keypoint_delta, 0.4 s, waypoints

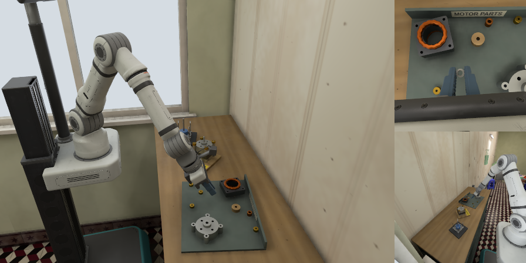R 48 665 795, 51 86 5, 13 -1 -99, 14. Camera 735, 0 48 88, 100 1 0

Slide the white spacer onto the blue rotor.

R465454640487499519494500550
